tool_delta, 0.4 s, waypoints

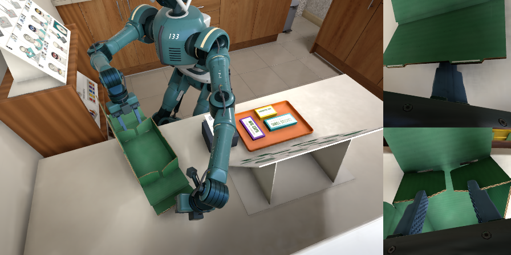R -273 635 540, 12 98 -18, 83 0 55, 55. L -61 698 214, -46 89 9, 89 44 14, 0. Base. Camera 717, -3 78 63, 100 4 0

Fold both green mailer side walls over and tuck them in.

R502501511500502500501 L508496504496503500501 B500500500
